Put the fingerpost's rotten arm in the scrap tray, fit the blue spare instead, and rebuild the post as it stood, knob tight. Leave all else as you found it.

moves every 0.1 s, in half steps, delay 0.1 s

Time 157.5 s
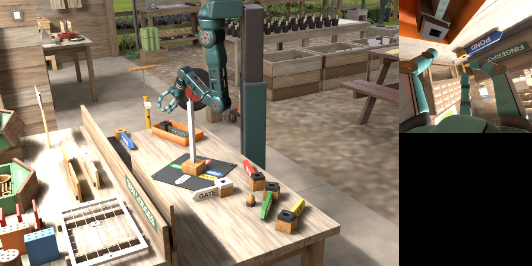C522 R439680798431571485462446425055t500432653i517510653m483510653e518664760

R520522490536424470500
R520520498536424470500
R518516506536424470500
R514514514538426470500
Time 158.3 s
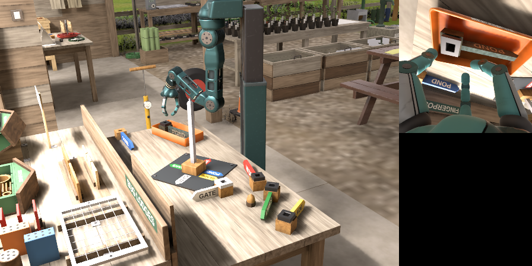C522 R446688802492599490553496415055t500432653i517510653m483510653e510664766

R490530516516470490500
R496520506508486498500
hold
R502500500500500500500
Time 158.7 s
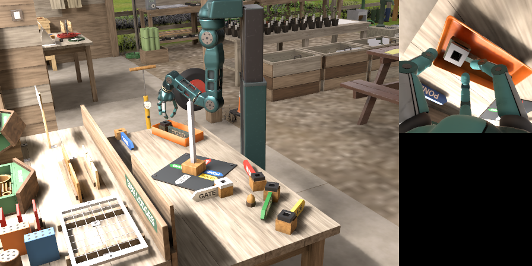C522 R444693806500600500569500427055t500432653i517510653m483510653e509664766

hold
R500504500
R500516500
R500530498
R498538498
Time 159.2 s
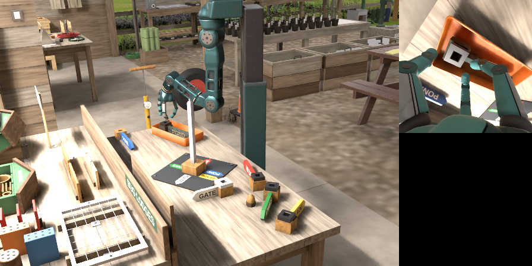C522 R444694806500600500568500427055t500432653i517510653m483510653e510664766

R498540500
R496534502500498500500
R494524504
R496512504
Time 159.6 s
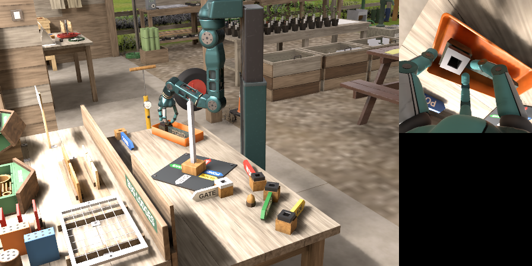C522 R444702806500600500569500427055t500432653i517510653m483510653e512664765

hold
hold
R500500500
Rt500516500i493496500m507496500
Rt500527500
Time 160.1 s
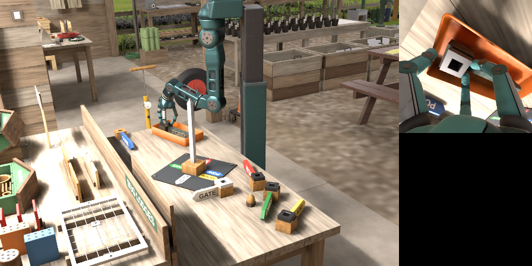C522 R443704806500600500569500428055t500432653i517510653m483510653e512664765

hold
Rt500517499i496498499
Rt500526497i494496498m506497498
Rt500528495i491495496m509495495
